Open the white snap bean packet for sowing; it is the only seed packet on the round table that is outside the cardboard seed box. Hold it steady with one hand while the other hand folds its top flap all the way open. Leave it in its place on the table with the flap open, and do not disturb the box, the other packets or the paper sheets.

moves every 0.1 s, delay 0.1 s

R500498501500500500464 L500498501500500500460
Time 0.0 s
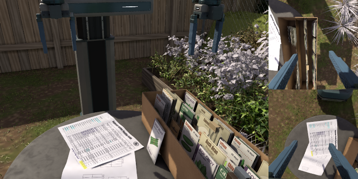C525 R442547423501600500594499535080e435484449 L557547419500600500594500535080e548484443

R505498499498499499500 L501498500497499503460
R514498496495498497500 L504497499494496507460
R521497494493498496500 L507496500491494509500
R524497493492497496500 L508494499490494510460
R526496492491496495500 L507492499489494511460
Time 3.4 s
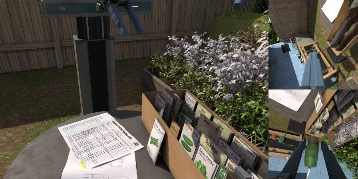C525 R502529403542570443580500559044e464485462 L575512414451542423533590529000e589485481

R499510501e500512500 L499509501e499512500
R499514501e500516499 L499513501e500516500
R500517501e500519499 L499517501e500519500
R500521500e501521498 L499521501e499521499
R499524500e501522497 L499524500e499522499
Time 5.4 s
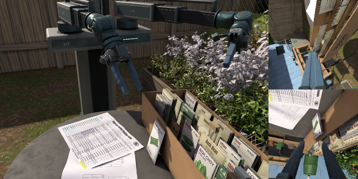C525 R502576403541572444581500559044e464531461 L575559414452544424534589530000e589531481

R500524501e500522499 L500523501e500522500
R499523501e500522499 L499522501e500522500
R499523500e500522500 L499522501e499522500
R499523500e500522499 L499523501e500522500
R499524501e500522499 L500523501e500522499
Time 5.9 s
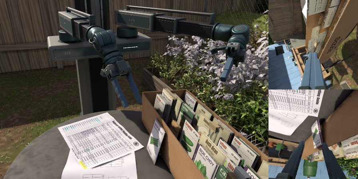C525 R502588403541572444580500559044e464543461 L575571414452543424534589530000e589543481

R499525501e501522499 L499524500e499522499
R500524501e501522499 L499523500e500522499
R500524501e501522499 L499523501e500522500
R499523501e500522499 L500522501e500522500
R499522500e500522500 L500522501e500522500
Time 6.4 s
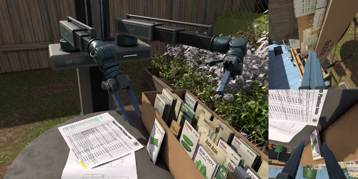C525 R502602403541572444580500559044e464556461 L575585414452543424533589530000e589556481

R499520500e499522500 L499520501e500522500
R500517501e499521502 L499516501e500521501
R499512501e499515501 L499511501e500515501
R500506501e500509500 L500506500e500509500
R499502500e500504499 L500502500e500504500
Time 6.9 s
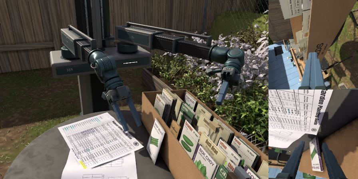C525 R502609403542570443580500559044e464565462 L575592414451542423533590528000e589565481

hold
L499498501
hold
R500498501
hold
R503501499501503501500 L499498501503497505500
R507505496504507502500 L499498501508493513500
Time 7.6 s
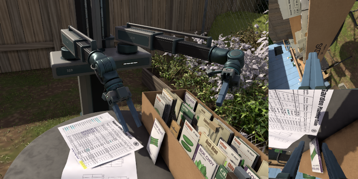C525 R503610403541571443581500558044e465565461 L575592414452542423530590531000e589565482

R511508494506509503500 L500498501512490519500
R511509493506510503500 L500498500513489520500
R511508493506511504500 L499498500512489520500
R512508494506511504500 L499498501512489520500
R511506491505508503500 L499498501512489520500
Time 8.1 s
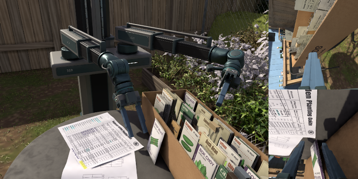C525 R509615399525579445591500542044e479565455 L575592414452542423489584553000e589565482

R509503486503503501500 L499498501512489520500
R506500484 L499498500513489520500
R505499484 L499498500513489520500
R504499487500500500500 L499498501512489520500
R502498490 L499498501512489520500
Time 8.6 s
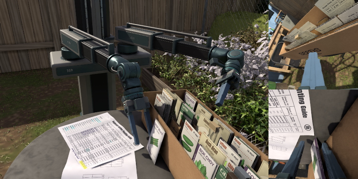C525 R513617391523581447592500539044e484565446 L575592414452542423453562563000e589565482

R501498494 L500497501509492515500
R500498498 L500498501504496507500
hold
R499498501500500500460
R499498501500500500460 L499498500
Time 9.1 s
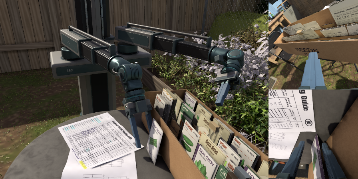C525 R513617389523581447592500539044e485565445 L575592414452542423438545564000e589565482

R500498500500500500460
R500498500
R500498501500500500466
R499498501
hold
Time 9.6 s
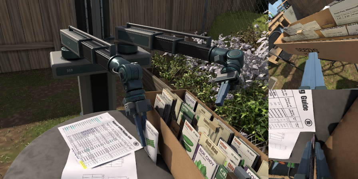C525 R513617389523581447592500539008e485565445 L575592414452542423438546564000e589565482

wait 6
L500498501
hold
hold
hold
R499496501 L499496500
R499491501e500493500 L499491500e501493499
R500483501e500485500 L499483500e501485499
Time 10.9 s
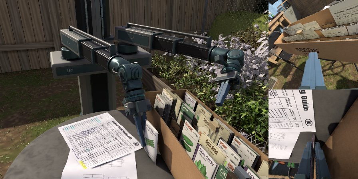C525 R513616389523581447592500539008e485564445 L575592414452542423438546564000e589564482

R500475500e500480501 L500475501e502480500
R499469500e499477503 L500469501e502477500
R499470501e498477503 L499470501e502477500
R499471501e499478501 L499472501e501478500
R500472500e500478500 L499473500e501478499
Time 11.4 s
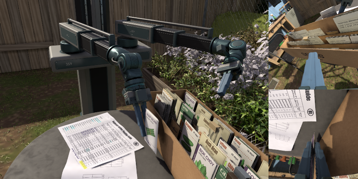C525 R513603389523580445592500539008e484552445 L575578414452541422437546563000e589552482

R500474500e501478499 L499475500e501478499
R499479501e502479496 L499480501e500479498
R499488501e501488497 L499488501e500488498
hold
hold
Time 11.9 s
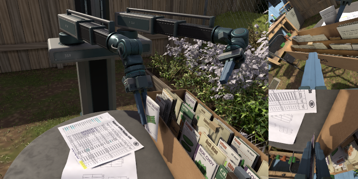C525 R513595389523582447592500539008e485544445 L575571414452542423438546564000e589544482

hold
hold
R498498500501498497500 L485500494503502502500
R497498499503497493500 L471503486505503504500
R495498498505496491500 L462503481507503505500
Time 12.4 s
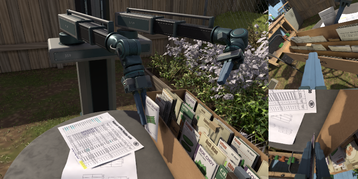C525 R512596389529581450591493542008e482544443 L567572410448544427438540568000e585544478

R494497498505495490500 L461503481507503505500
R495495498505494490500 L458503481507504505500
R494494498506495489500 L456503480508504506500
R494493499506495489500 L455502479508504506500
R495493499506495490500 L455501479508504506500
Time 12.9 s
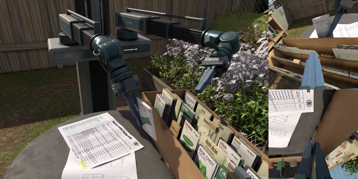C525 R510594388547579461584474548008e469544436 L547574400440547436439525576000e572544462

R496492499505495491500 L456500479508504506500
R496492499504496492500 L457500479508504506500
L458499480507504505500
L460498482507504505500
L463497483507504505500
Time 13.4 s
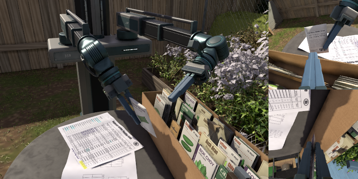C525 R508592387557575468578462550009e463544431 L524575389430549448443507582000e558544445

L467497485506503505500
L480497491
L493497498
L499497501500500500500
hold
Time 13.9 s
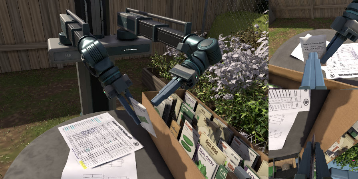C525 R508592387557575468578462550008e463544431 L515575385427549452446500584000e552544439

hold
L500498501
R499497501
L501498501
hold
R500498501
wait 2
L489502496501501498500
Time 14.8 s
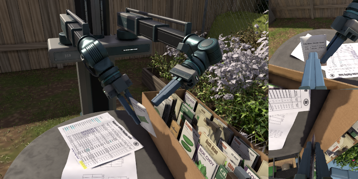C525 R508592387557575468578462550008e463544432 L515575385427549452446500584000e552544439

L480507492503502496500
L480507491503501496500
L487504493502500497500
L491501495
L493499497
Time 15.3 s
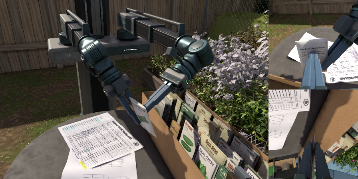C525 R508592387557575468578462550008e463544432 L507579380429554456447500585000e544544433

L495496498499500500500
L495494498498500502500
L495492498498500503500
L495491499498500503500
L495489499497500504500
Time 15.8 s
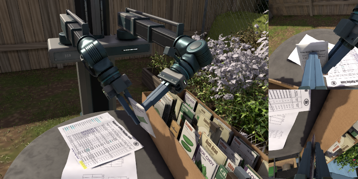C525 R508592387558575468578462550008e462544431 L505577380427551454447500585000e544544433

L496488498497500504500
L497486498497500505500
L497483499496500506500
L497482499496500507500
L496483499496500506500
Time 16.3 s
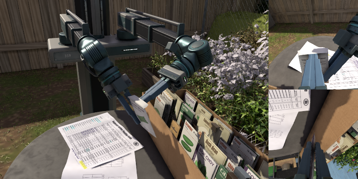C525 R508592387558575468578462550009e463544432 L504570379422540451447500585000e545544433

L496486498496500505500
L495489497
L494494497
L493497497
L494499498
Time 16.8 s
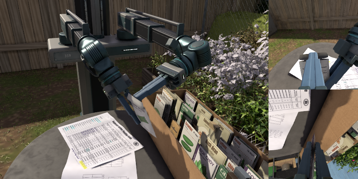C525 R508592387557575468578462550009e463544432 L501567377421536450447500585000e543544432

L496499498
L497499499
hold
hold
L509499506
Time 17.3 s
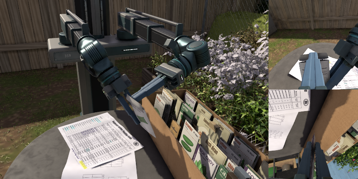C525 R508592387558575468578461549008e462544431 L500567376421536450447500585000e543544432

L522499512
L532498517500500500500
L536498520500500500540
R500499501499501502500 L540498522500500500540
R502501501498503503500 L543498523500500500540
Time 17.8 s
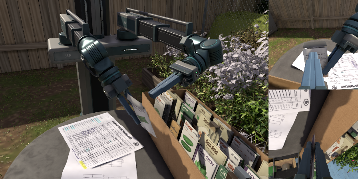C525 R508592387557576467578463550008e463544432 L517567385421536450447500585000e557544440

R503502502498505505500 L546498524500500500540
R502502502498505505500 L547498525500500500540
R503502502497505506500 L548498525500500500540
R502502502497505506500 L548498525500501500540
R503501502497506506500 L549499525500501500540
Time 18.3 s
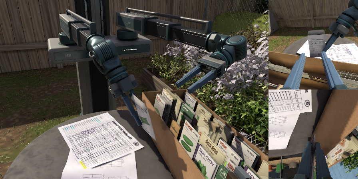C525 R510594388544579458586474543009e470544437 L545567399421536451447500585061e579544450

R503500502496506507500 L548499525500500500526
R503500502496506507500 L546498525
R503499502497505506500 L543498524
R502499502497505505500 L540499521
R502499502497505506500 L537499519
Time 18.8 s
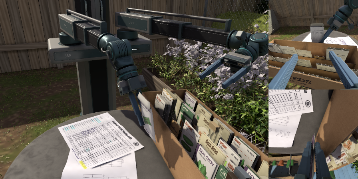C525 R512595389530581450593487535009e479544442 L569567410421536450447500585080e601544461

R502498501498504505500 L533498517
R502498501498504504500 L527498515
L515498509
hold
hold
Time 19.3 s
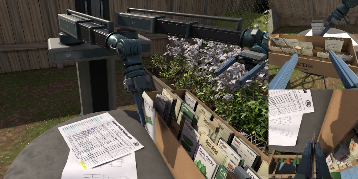C525 R513595389524581447595493531009e484544444 L579567415421536450447500585080e611544465

hold
hold
hold
R499500501 L499500501
R499506501e501508500 L499506501e500508500
R500514501e501516500 L500515501e500516499
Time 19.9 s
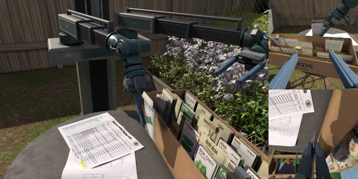C525 R513596389524581447595493531008e484546444 L579568415421536450447500585080e611546465

R500522500e502521498 L500522500e500521499
R499526500e502523496 L499526501e499523499
R499527501e502523496 L499527501e498523499
R499526501e502522498 L499525501e499522499
R499524501e501522499 L499523500499500501500e500522499
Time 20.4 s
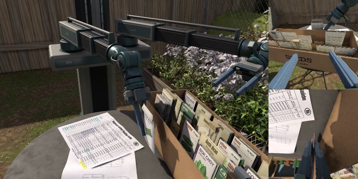C525 R513608389523582448595493531008e484558443 L579581415422538451447500585080e611558465

R499521500e500522501 L499520500e500522499
R499515500e499520503 L499514501e501520500
R500507501e500511502 L500506501e501511500
hold
hold
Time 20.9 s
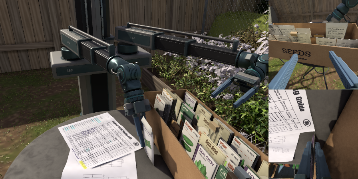C525 R513617389524581447595493531008e484566445 L579589415421536450447500585080e611566465

hold
R499498500
R499498500500500500512
hold
hold
hold
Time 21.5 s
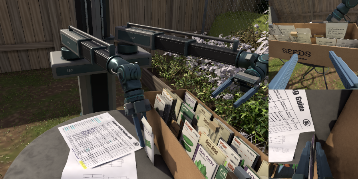C525 R513617389524581447595493531020e484565444 L579589415421537450447500585080e611565465

R499497502499500500500
R499494505497497500500
R500490509494494499500
R502489510493493498500
R504490508494492499500
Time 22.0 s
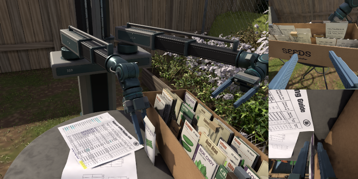C525 R513614392530576442592494539020e481565449 L579589415421537450447500585080e611565465

R505493505496491500500
R505495504497491501500
R502496506498493500500
R499497509
R493497513
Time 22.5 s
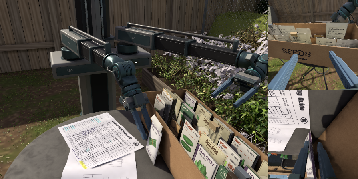C525 R515612395536574443587496550020e479565452 L579589415421537450447500585080e611565465

R489497517499499500500
R479496517498499500500
R471496512498500500540
R465495506498500500540
R463495501497500500540
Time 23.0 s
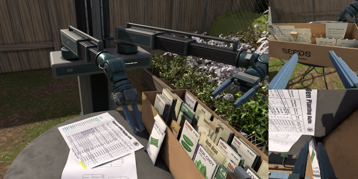C525 R503611401536572441586498551023e468565461 L579589415421537450447500585080e611565465

R459494499497500500540
R456493498497500499540
R457493498497500499528
R463494498497501499500
R478496499
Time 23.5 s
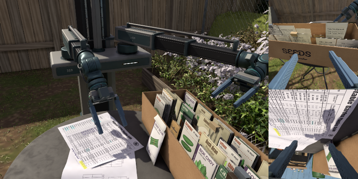C525 R482609400537568437586500550080e449565464 L579589415421537450447500585080e611565465

hold
hold
hold
hold
hold
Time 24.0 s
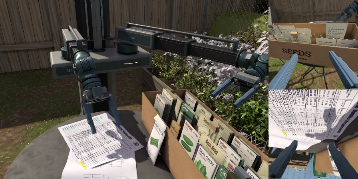C525 R480608400537568437587500550080e448565464 L579589415421537450447500585080e611565465

hold
R499498501 L499498501
hold
hold
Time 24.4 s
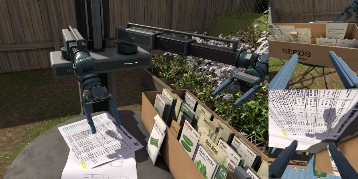C525 R480608400537568437587500550080e448565464 L579589415421537450447500585080e611565465

hold
hold
hold
hold
hold
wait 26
done
